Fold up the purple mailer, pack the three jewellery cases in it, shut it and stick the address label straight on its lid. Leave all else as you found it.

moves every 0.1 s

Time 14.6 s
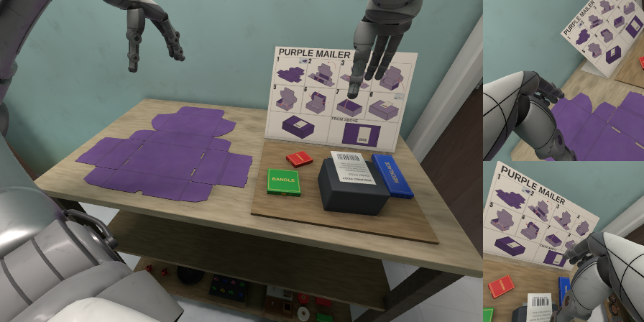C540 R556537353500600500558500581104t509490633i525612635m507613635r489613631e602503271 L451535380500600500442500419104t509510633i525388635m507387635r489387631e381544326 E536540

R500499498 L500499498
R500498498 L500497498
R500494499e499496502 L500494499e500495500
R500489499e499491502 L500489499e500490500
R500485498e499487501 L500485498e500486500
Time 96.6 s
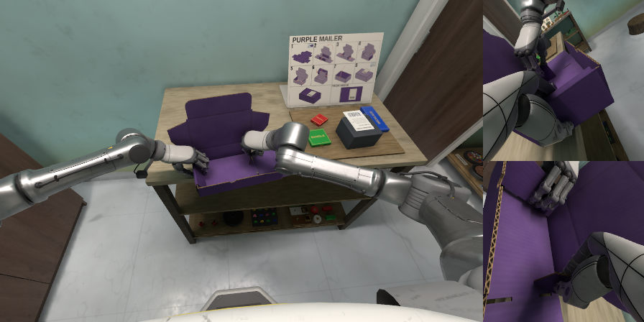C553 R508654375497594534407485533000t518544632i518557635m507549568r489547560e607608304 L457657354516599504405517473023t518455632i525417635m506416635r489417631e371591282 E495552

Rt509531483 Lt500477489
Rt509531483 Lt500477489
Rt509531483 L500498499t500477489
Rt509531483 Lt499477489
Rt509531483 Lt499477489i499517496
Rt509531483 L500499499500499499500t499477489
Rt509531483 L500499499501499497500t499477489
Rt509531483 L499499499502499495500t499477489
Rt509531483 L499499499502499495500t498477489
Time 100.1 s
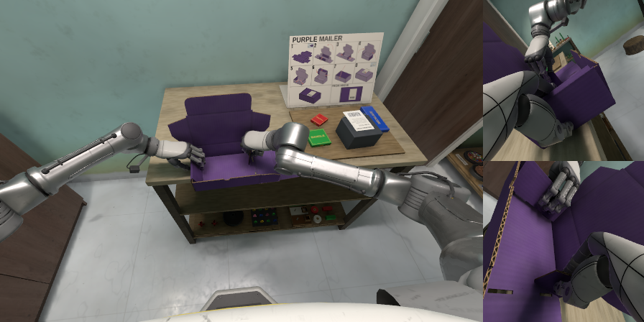C553 R508654375497594535407485533000t518544632i518557635m507549568r489547560e607608303 L455658361533594504407534487022t518456632i525418635m507418635r489418631e375596284 E495552

R502507499t509531483 L500499504500502499500t494479491r501506499
Rt509531483 Lt494479491m500507498
Rt509531483 Lt494479490
Rt509531483 Lt494479490
Rt509531483 Lt494479490
Rt509531483 Lt494479491
Rt509531483 L500499500t497489496i499507499m500503499r500503500
Rt509531483 Lt500499500i500499500m500499500r500499500
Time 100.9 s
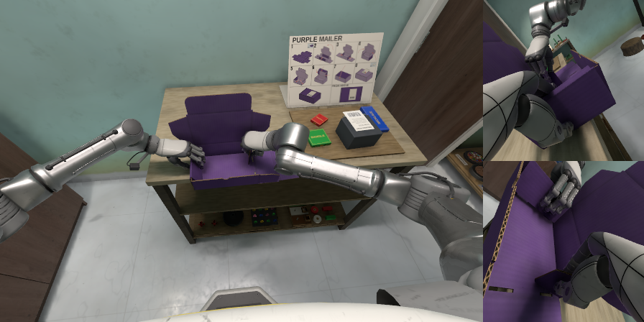C552 R508654376497594535407485533000t518545632i518557635m507549568r489547560e607608304 L455658362534594503407534489022t518456632i525418635m507418635r489418631e377596286 E495552

Rt509531483 L502497499t500501500
Rt509531483 L505492498500500499500
Rt509531483 L507489497500499498500t500499499i500500499m500499500r500499500
R502507499t509531483 L507488497501499497500i500500499m500499500r500499500
Rt509531483 L506488497501500495500i500500501
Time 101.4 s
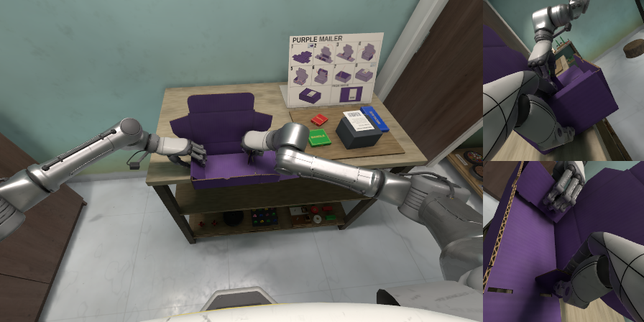C553 R508654376497594535407485533000t518545632i518557635m507549568r489547560e607608304 L457654361536593504408536488033t516465634i525416634m507416635r489416631e376596285 E495552

Rt509531483 L503487498501500492500t502491498i500501501m500501500
Rt509531483 L501487499501500490500t502489497m500501500r500501500
Rt509531483 L499487499501500488500t503486497r500502500
Rt509531483 L498487499501500486500t503485496r500503500
Rt509531483 L498488499502500485500t503485495i500502499r500503500e505514493
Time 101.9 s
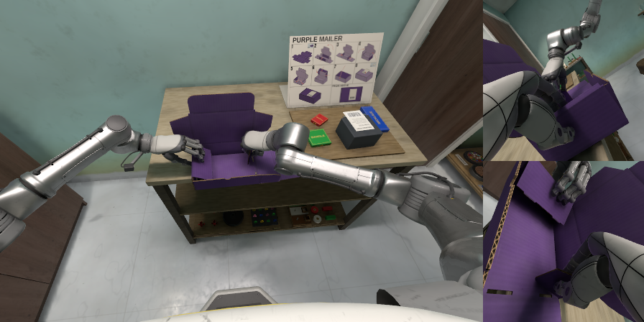C552 R508654376497594535407485533000t518545632i518557635m507549568r489547560e607608304 L457647361553584506416554489031t516463634i525416636m507416635r489418631e376601280 E495552

Rt509531483 L499491500501500488500t503486495r500503500e505511495
Rt509531483 L501495500500500493500t503486495i500500499m500501500r500503500e505506499
Rt509531483 L503498500500500498500i500500501m500502500r500503500
Rt509531483 Li500501501m500503500r500503500
Rt509530483 L503499500i500502500m500503500
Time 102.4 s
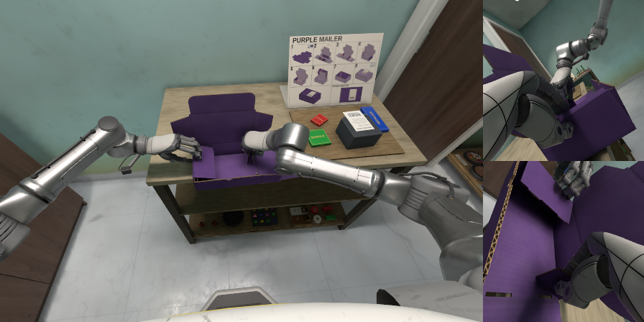C552 R508654376497594535407485533000t518545632i518557635m507549568r489547560e607608304 L456645361562578508423562489023t517457632i525417635m507418635r489422631e376603279 E495552

Rt509530483 L502500500501500497500i500503500m500503500
Rt509530483 L501501500501500491500i500503500
Rt509530483 L501501500502500487500i500503500m500503500
Rt509530484 L501502499502500487500t502492497i500503500
Rt509530484 L501502499502500487500m500503500
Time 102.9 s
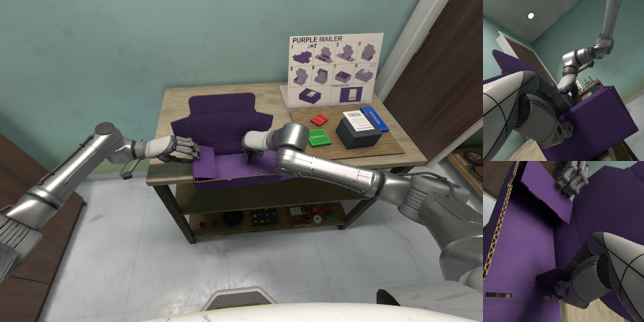C552 R508654376497594535407485533000t518545632i518557635m507549568r489547560e607608304 L456646361573567510433574491018t518456632i525422635m507422635r489423631e381610276 E495552

Rt509530484 L501503500502500486500t501493498i500503500
Rt509530483 L501503500502500486500
Rt509530483 L502503499502500487500t501495498
Rt509530483 L503502499501500490500i500502499m500502499
Rt509530484 L503501500t501496498
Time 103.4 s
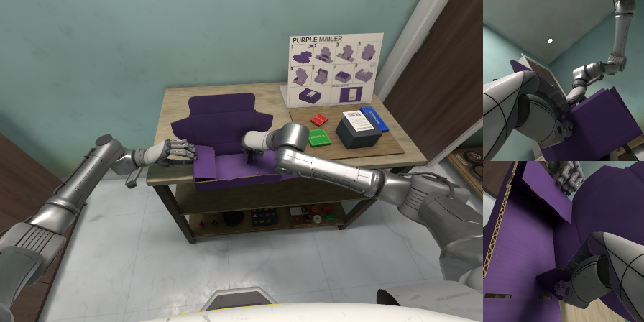C552 R508654376497594535407485533000t518545632i518557635m507549568r489547560e607608304 L455646361587548512452588494016t518456631i525424635m507423635r489423631e389617276 E495552

Rt509530484 Li500502499
Rt509530484 Lt501497499
Rt509530483
Rt509530484
Rt509530484 Lt501497499i500507501
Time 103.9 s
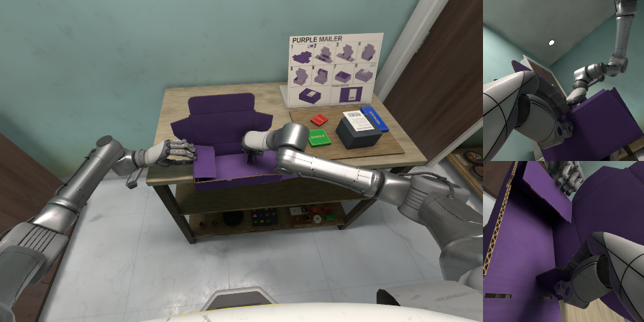C552 R508654376497594535407485533000t518545632i518557635m507549568r489547560e607608304 L455646361587548512453588494016t518456631i525424635m507424634r489423631e389618276 E495552

Rt509530484 Li501507501
Rt509530484 Lm500501500
Rt509530484 Li500507500
Rt509530484 Li499507500
Rt509529484 Li498508499
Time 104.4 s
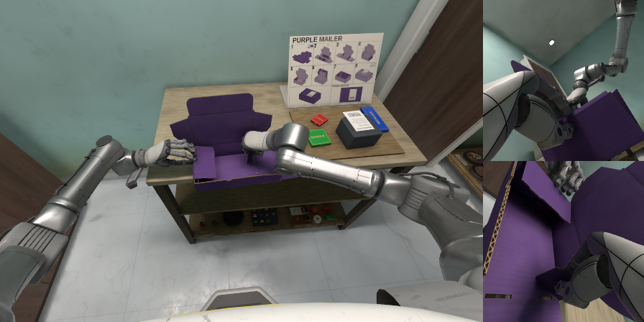C552 R508655376497594535407485533000t518545632i518558635m507549568r489547560e607608304 L455646361587548512453588494015t517459632i526430637m507425634r489423631e389617276 E495552

Rt509529484i506471485 Li498510497
Rt509529484 Li497508497
Rt509529484
Rt509529484
Rt509529484
Rt509529484
Rt509529484
Rt509529484 L504501500
Rt509529484 L504503499500499501500
Rt509529484 L505503499499497504500i502500499
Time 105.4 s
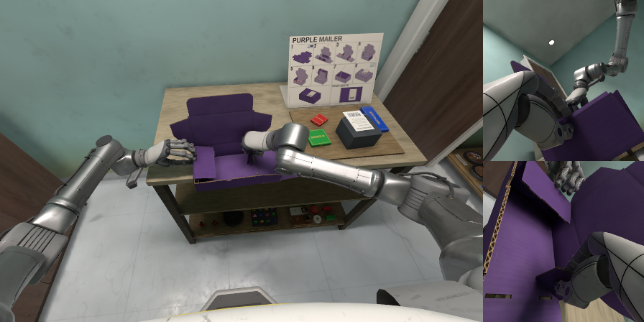C552 R508655376497594535407485533000t518545632i518557635m507549568r489547560e607608304 L455646361587548513452588494014t517459632i523431636m507425634r489423631e389618276 E495552

Rt509529484 L505502499497495510500i503501499e484493492
Rt509529484 L505500498496494513500i503502498e477488490
Rt509529484 L504498497496493514500i502505498e476486489
Rt509529484 L503498496497492514500i500507499e476482490
Rt509529484 L503498496497492514500i498508500
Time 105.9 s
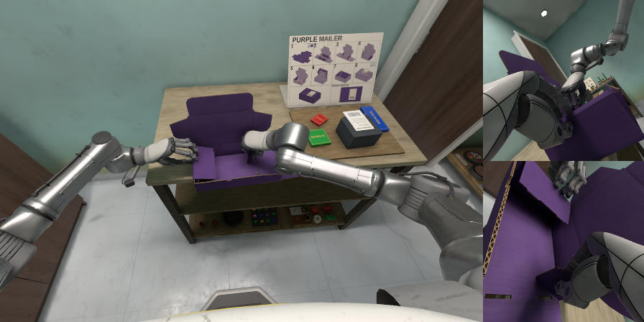C552 R508654376497594535407485533000t518545632i518557635m507549568r489547560e607608304 L456646361572567518435574482012t518457631i528431635m507425634r489423631e377610270 E495552

Rt509529484 L503498496496491514500
Rt509529484 L502499496496489512500
Rt509529484 L502500496496488510500
Rt509529484 L503501496495487509500
Rt509529484 L507500496495487507500e483446523
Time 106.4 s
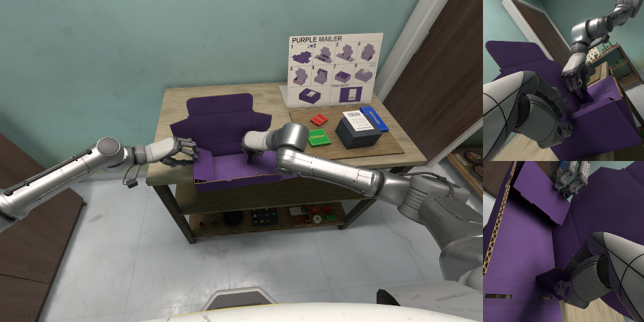C552 R508654376497594535407485533000t518545632i518557635m507549568r489547560e607608304 L456645360552582524428557461010t518455631i526433636m507425634r489423631e365593271 E495552

Rt508529484 L510500496497491505500e491432538
Rt508529484 L504500496498493503500i499497500e501426545
Rt508529484 L501500497498493502500i498494500
Rt508529484 L500500498497493504500i497493500
Rt508529484 L499499498496490506500i497494499
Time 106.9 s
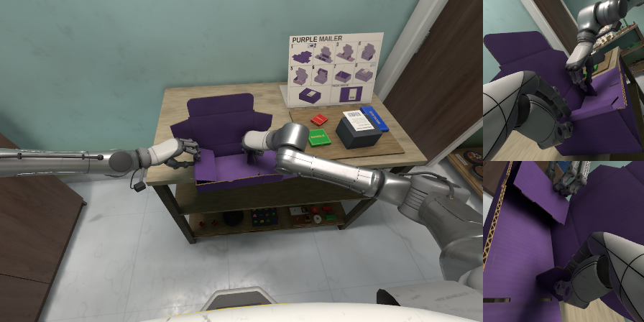C552 R508654376497594535407485533000t518545632i518557635m507549568r489547560e607608304 L457645358544586527431552449013t518457632i524430636m507425634r489423631e365559290 E495552

Rt508529484 L500498498495487508500i499499500
Rt508529484 L501498497494486509500i501503500m500503499
Rt508529484 L501499497495487509500
Rt508529484 L500500498496491507500
Rt508529485
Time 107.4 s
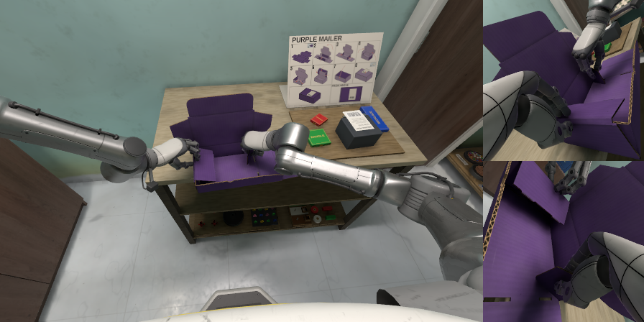C552 R508654376497594535407484533000t518546632i518558635m507549568r489547560e606608304 L456644357526592528440538430014t518456631i524430635m508421635r489423631e378538305 E495552

Rt508529485 Li501503500
Rt508529485 L498502499
Rt508529484 Li502505500
Rt508529484 Lt500501500i501505499m500501500
Rt508529484 Lt497518502i501505499m500500501
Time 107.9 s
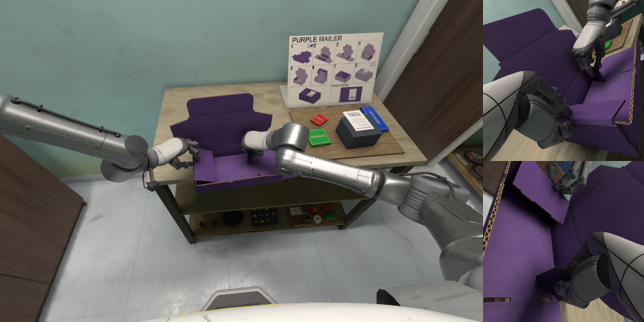C552 R508654376497594535407485533000t518546632i518558635m507549568r489547560e607608304 L456644357525593528440537429013t518456631i526432636m508421635r489423631e379537306 E495552

Rt508529484 Lt495530504i499505498m500499500
Rt508529484 Lt495528505i498504498m500499500
Rt508529484 Lt496524502i497502498m500500499
Rt508529484 Lt496523499i497502498m500501500
Rt508529484 Lt497523497i497502499
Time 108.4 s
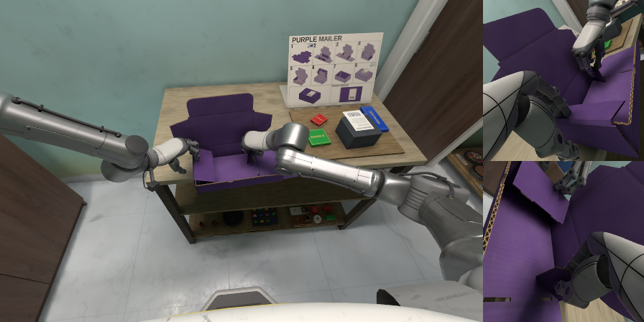C552 R508654376497594535407484533000t518546632i518558635m507549568r489547560e607608304 L456644357525593527440537429051t511493636i524432635m508421635r489423631e379537306 E495552

Rt508529484 Lt497520496
Rt508529484 Lt498517495i499503501
Rt508529484 Lt499511496i501506500
Rt508529484 Lt499507497i502507500
Rt508529484 Li502506500
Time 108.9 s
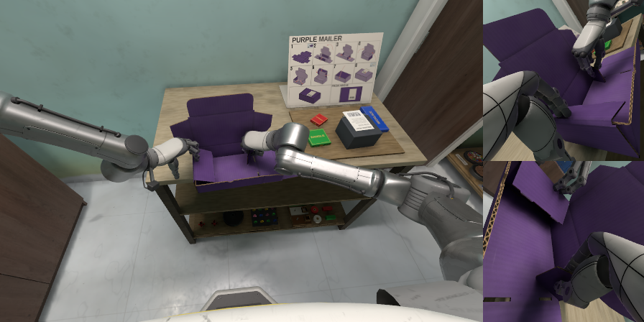C552 R508654376497594535407485533000t518546632i518558635m507549568r489547560e607608304 L456644357525593528440537429075t508518630i524432636m508422635r489423631e379537306 E495552

Rt508529484 Li502506499
Rt508529484 Li501504498
Rt508529484 L499503499502503497500i501499499
Rt508529484 L499504499505507493500i499495500
Rt508529485 L497504499508510490500i497494499
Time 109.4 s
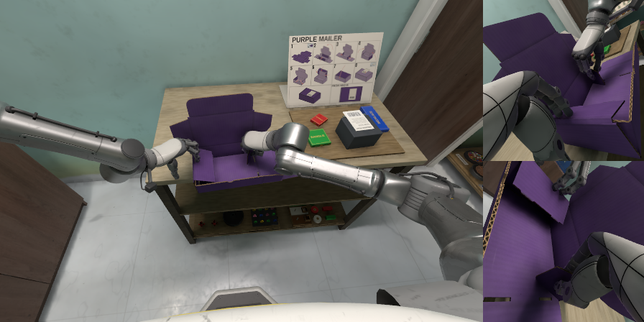C553 R508654376497594535407484533000t518546632i518558635m507549568r489547560e606608304 L456644357531590529439542433076t508519629i527432635m508422635r489423631e374543302 E495552

Rt508529484 L496504500509511489500i497495499
Rt508529484 L496503501509510489500i496499499e473554462
Rt508529484 L495503502508508490500i499502500e482552466
Rt508529484 L497503501507508492500i501504501e491541476
Rt508529484i506470484 L498502500505509495500t500501500i503506501
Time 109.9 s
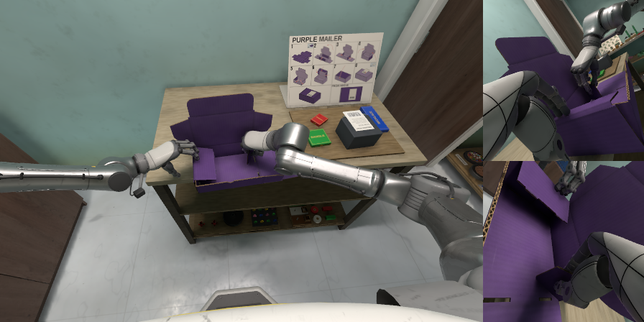C552 R508654376497594535407485533000t518546632i518558635m507549568r489547560e607608304 L456645358550580534437560451078t508519629i523428635m508422635r489423631e363567285 E495552

Rt508529484 L500501500502510499500i503507500
Rt508529484 L502500501498510506500i502508500
Rt508529485 L503499501495509511500i500510498
Rt508529485 L503499501494509513500i498511497
Rt508528484 L502499501494507514500i497507497
